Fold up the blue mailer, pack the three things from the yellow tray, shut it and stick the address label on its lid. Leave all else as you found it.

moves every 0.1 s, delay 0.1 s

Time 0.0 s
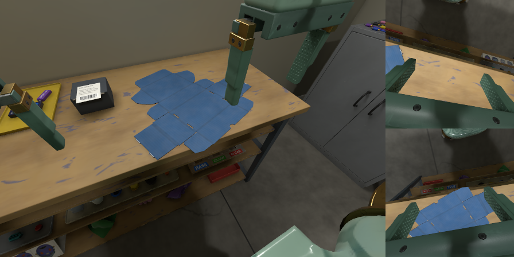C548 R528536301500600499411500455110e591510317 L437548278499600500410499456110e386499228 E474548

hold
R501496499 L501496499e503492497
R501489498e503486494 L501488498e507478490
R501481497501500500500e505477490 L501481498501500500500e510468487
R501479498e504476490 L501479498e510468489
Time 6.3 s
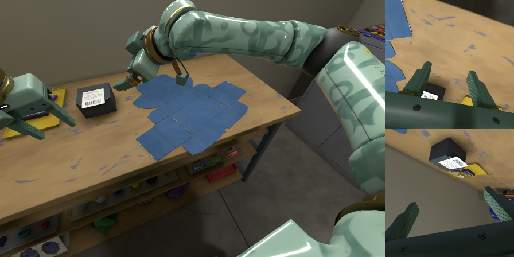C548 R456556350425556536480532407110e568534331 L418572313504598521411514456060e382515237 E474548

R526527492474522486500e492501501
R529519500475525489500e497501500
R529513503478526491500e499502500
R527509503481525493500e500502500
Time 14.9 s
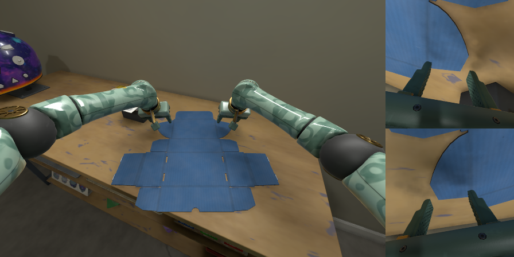C540 R537610389490588547401489500060e576560300 L465611390509588547401511500060e425546302 E500540

R494507499 L505508499
R491502499 L508505499
R493501500 L509504499
R496498500 L508501499499500498500
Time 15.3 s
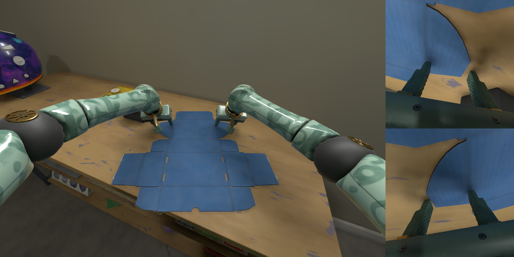C540 R535612390491588547400490500061e574562300 L466613391508588548400509500062e427549303 E500540

R498492500500500504500 L508495499499500495500
R498486500500500507500 L506488499500500491500
R495481499500500509500 L506482499500501490500
R491480499500500510500 L508480498500501489500
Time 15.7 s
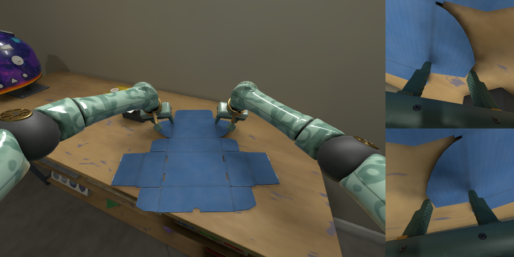C540 R535609389486587547401484500061e575561300 L467610390513587547401515499062e426548302 E500540

R488480499500499511500 L512480498500500489500
R487481499500499511500 L514481498500500489500
R485483499500499511500 L516483498500501489500
R482487499500500511487 L519486499500501489486e499497500
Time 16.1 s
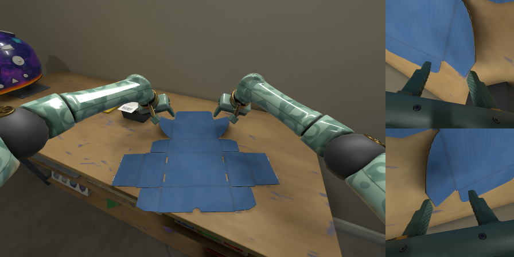C540 R532600390475585547404471500061e578560300 L470602390524585548404528499062e422546302 E500540

R478491499500500509500 L523492498499501491500
R473499499500499507483 L529499498499501493485
R472510500499499506500 L529510499499501493500
R475519500498500506494 L527520498498501494494
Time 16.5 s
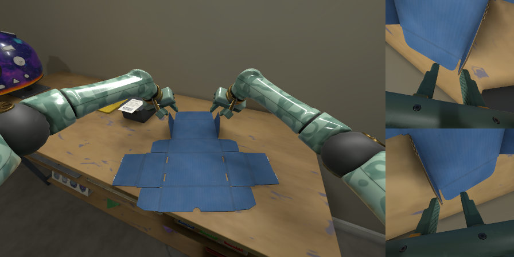C540 R524595390466581548408461499036e577559301 L478596391533581549408538500035e423545303 E500540

R480525501498500505500 L522527499497501495500
R486522502498500504500 L515525500497500496500
R491497499 L509496499
R499481496500500499504e502488502 L501480496500500501504
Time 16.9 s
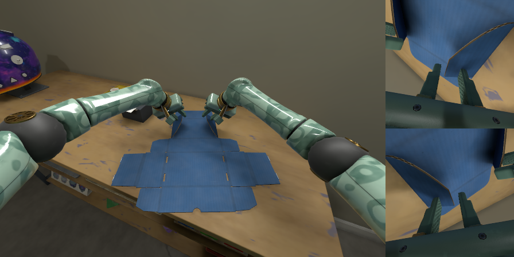C540 R516602389461579547410456500030e571562300 L486603390539579547410544500030e428549302 E500540

R506474497500500494500e503481503 L495474497500500506500
R512475494498499490508e505480502 L488476493498501510509
R521483476493498489500 L479484475493502511500
R530492458487497488508 L471493457487503511508e470479493
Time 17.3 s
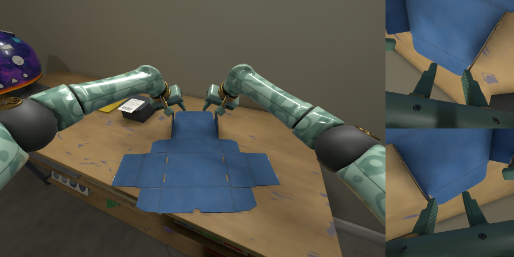C540 R519592387469584544406465500042e573556301 L483593387531584545406535500042e427543303 E500540

R534498448484496488500 L467498448484504511500e468479491
R534503446483496489507 L466503446483505511507
R531514452484496490500 L469514451484504511500
R525523462487497491503 L475524461487503509500
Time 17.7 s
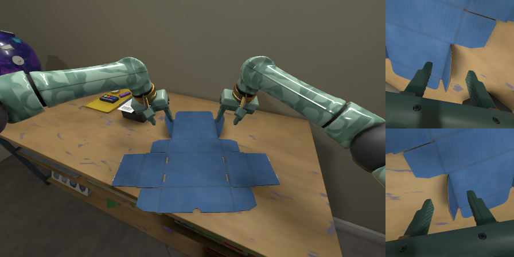C540 R534592365482595524402481501057e587553299 L469593366518595524402519499057e413534299 E500540

R516530478492498494500 L484530477492502507500
R507529492497499496500 L493529492496501504500
R502518498 L498518498
R500506499 L499506499500500501503
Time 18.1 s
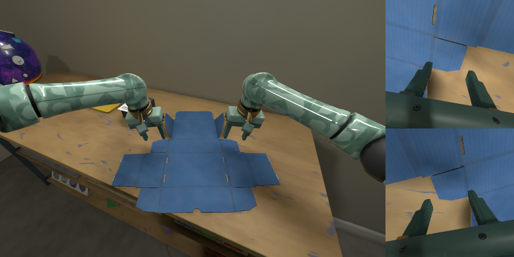C540 R539603357490598514401490500060e592556296 L463605358511598514401511500057e409537297 E500540

hold
L501500499500500500500
hold
hold
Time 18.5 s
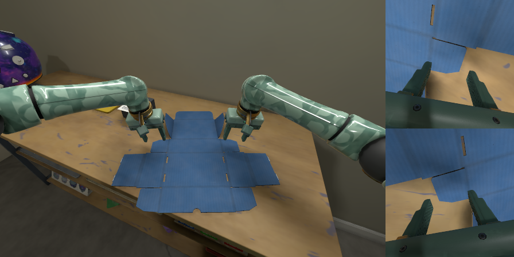C540 R539604357490598514401490500060e592557296 L463605358510599514401510500060e410538298 E500540

hold
R501511499 L500510497500499500500
R501522498500499500500 L501521496
R500522499 L502522497
R498516499 L503516498
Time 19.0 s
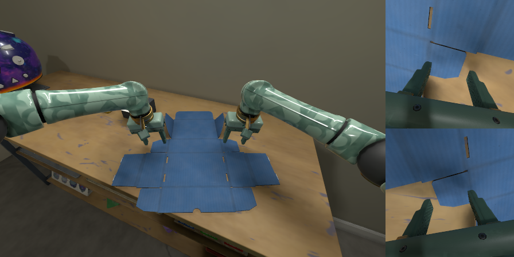C540 R539609357490598514401490499060e592560295 L464610357510599514401510499060e410540298 E500540

R495508499 L505507499
R492502499 L508505499
R492501499 L509503499
R495498500499500502500 L508501499499500497500
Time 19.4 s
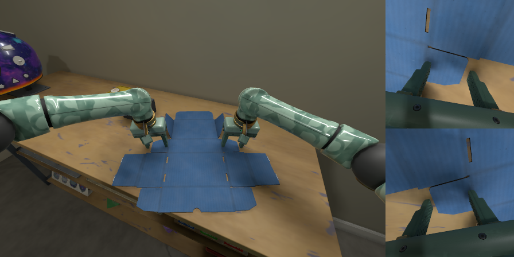C540 R538613357490599514400491499061e590562296 L465613357508599514400508499062e411542299 E500540

R497493500500500505500 L506495500500500494500
R498487500500500507500 L504488500500500491500
R495482499500500509500 L505482499500500490500
R493480499500500510500 L507481499501500490500
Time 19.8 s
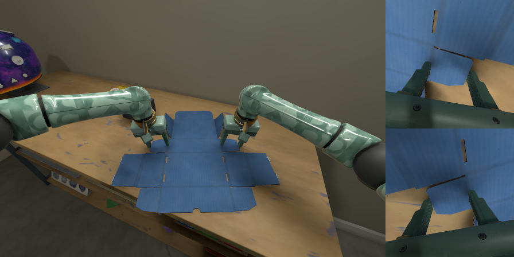C540 R537610357486598514401486499061e591561295 L466611357514598514401514499061e410542298 E500540

R490481499500500510500 L510481499501500489500
R488482499500500511500 L513482499500500489500
R486484499500500511500 L515483499500500489500e496497498
R483487499500500511486 L518486499500500489486
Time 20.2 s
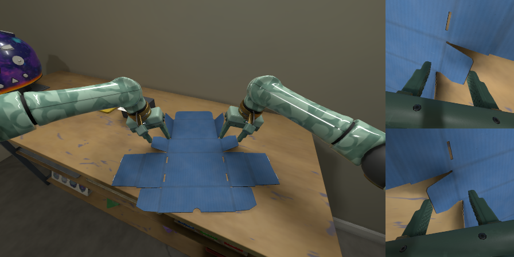C540 R535602357473595514404473499061e594560294 L468603357526595515404527499062e406541296 E500540

R479492499500500509500 L522491499499500491500
R474499499499499507485 L527499499499501493486
R472509499499499506500 L528510500499500494500
R473519499499500506495 L527520500499500494495
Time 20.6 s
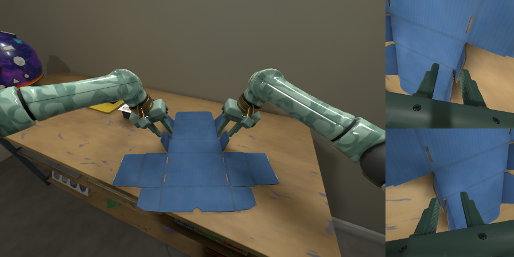C540 R527596358462592514407462499035e592559296 L476597358537592515407537499035e407540298 E500540

R477527500498500506500 L523528500499500494500
R480527501499500507500 L520529501499500493500
R485517499501500506500 L516517499501500493500
R489513497500500505500 L511513498501500495500
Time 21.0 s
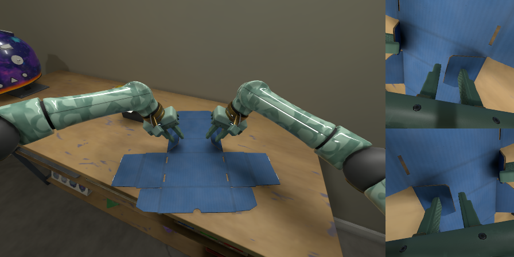C540 R517604357454588513411454499030e588565294 L486605357545588514411545499030e411546298 E500540

R495497499500500501500 L505497500500500499500
R500479500500500497500 L500478500500500502500
R505467499500500493500 L495467498500500506500
R510467494500500491506 L490468493499500509506
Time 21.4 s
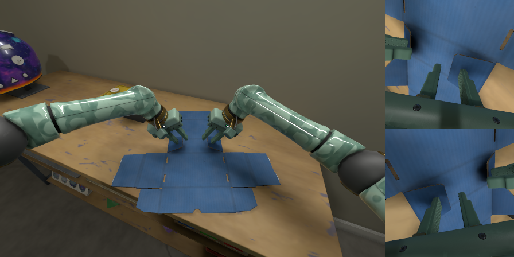C540 R515603357453587513412453499030e586565295 L489604357547587514412547499030e412547298 E500540

R517475476499500490500 L484476475498501511500e489469495
R524484457498500489511 L477484456497501511509e476470488
R527491444497499490500 L474492443497501511500
R527497439496498490507 L473498437496501510506
